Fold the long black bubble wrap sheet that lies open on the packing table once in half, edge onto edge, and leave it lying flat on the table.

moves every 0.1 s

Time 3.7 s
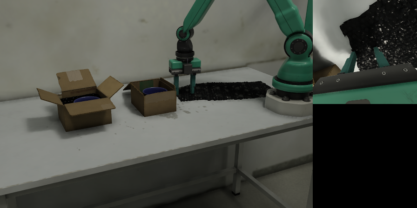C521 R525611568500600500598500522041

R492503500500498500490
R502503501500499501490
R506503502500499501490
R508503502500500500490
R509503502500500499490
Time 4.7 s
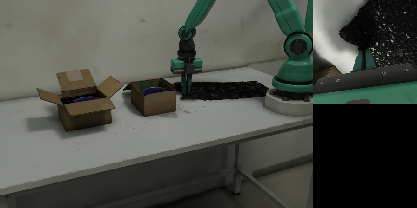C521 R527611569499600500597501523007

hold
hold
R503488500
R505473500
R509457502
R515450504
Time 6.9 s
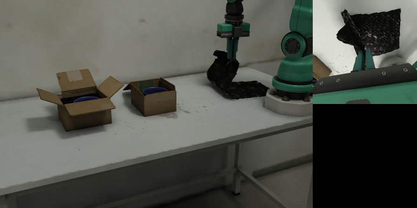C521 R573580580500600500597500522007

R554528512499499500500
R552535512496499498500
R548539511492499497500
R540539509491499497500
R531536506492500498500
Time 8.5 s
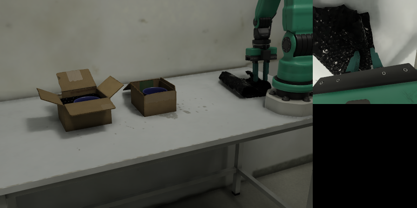C521 R603604586503599487597500524041

R502491500
R502486500501500500500
R502479501502500501500
R502472501504500501500
R501467501506500501500
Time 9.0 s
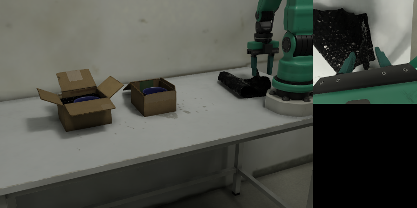C521 R603597586502599490597500524055

R500466500506500501500
R500476500505500501500
R500488500
hold
hold
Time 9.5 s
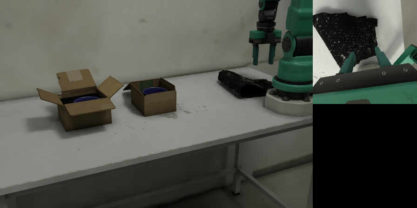C521 R604588586501600496597500524055

hold
R491500498500515499485
R482500495500530498500
R475501494501541498500
R474502493501543498500
R474502493502544499500
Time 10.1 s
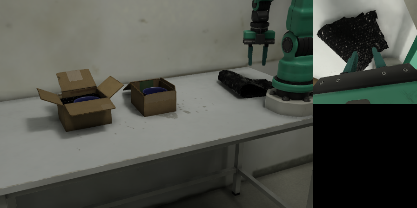C521 R596588584501600496598498483040

R475503493502544499500
R475504493502544499500
R475505493502544500500
R474505494503544500500
R475508494502545501500
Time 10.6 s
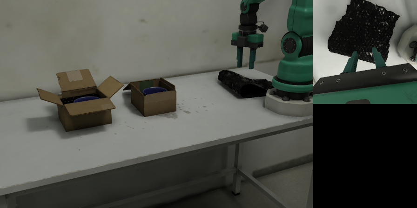C521 R584590581501600499566499425040

R475510494501546500500
R477512494501537500500
R480515495500522500500
R483521495
R484528496
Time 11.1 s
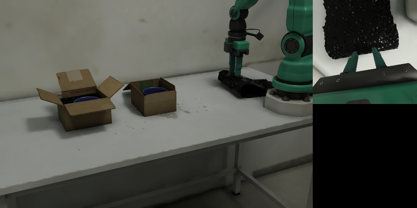C521 R575595579500600500525500403040

R485531496
R486530496
R489525497
R492520498501500501540
R495513499501500501540
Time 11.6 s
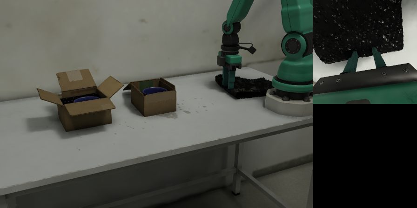C521 R569608578500600500525500403040

R498507500500500500540
R499503500500500500540
R500502500500500500536
hold
hold
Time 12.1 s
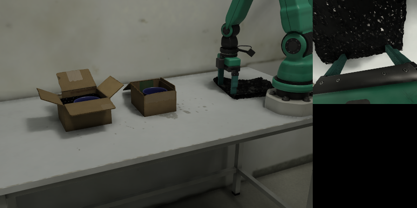C521 R568610578500600500524500403109

hold
hold
R501484500
R501465500
R500447500
R500440500
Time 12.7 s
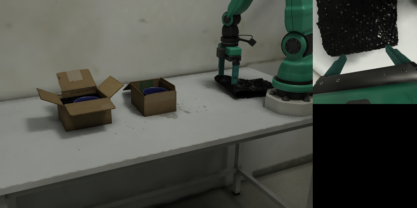C521 R568597578500600500524500403110

R500439500
R500443500
R501461499
R501481499
hold
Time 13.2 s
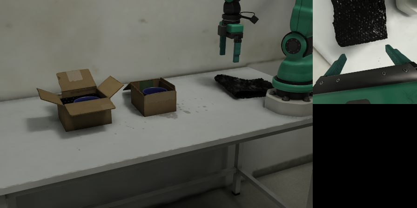C521 R568579577500600500524500403110

hold
hold
hold
hold
hold
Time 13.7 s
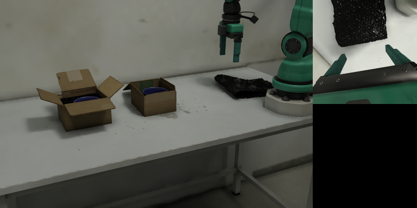C521 R568579577500600500524500403110

hold
hold
hold
hold
hold
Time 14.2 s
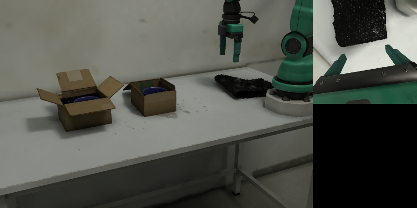C521 R568579577500600500524500403110

done
